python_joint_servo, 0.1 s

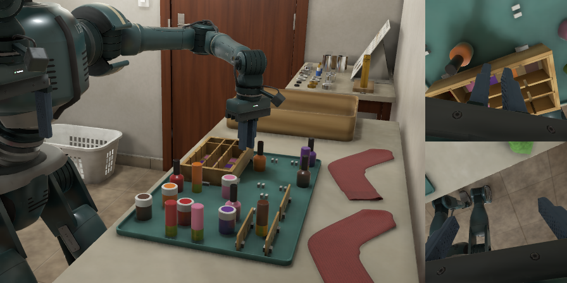R joints 117 76 -89 128 -67 107 -124, 310 -301 270, 0 0 -100, 0 -100 0, 110. L joints 82 66 -88 109 -94 87 18, 424 313 93, -1 -1 -100, -41 -91 2, 16. Torso joints 382. Base. Camera 886 -786 520, -43 84 -33, 89 46 2
right.servo_j([2.046, 1.325, -1.550, 2.232, -1.171, 1.872, -2.172])
right.gripper.move(0.110)
left.servo_j([1.438, 1.156, -1.528, 1.902, -1.633, 1.510, 0.318])
left.gripper.move(0.016)
torso.move(0.382)
base.move(0.000, 0.000, 0.000)

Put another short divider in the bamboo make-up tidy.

left.servo_j([1.441, 1.045, -1.525, 1.816, -1.643, 1.517, 0.169])
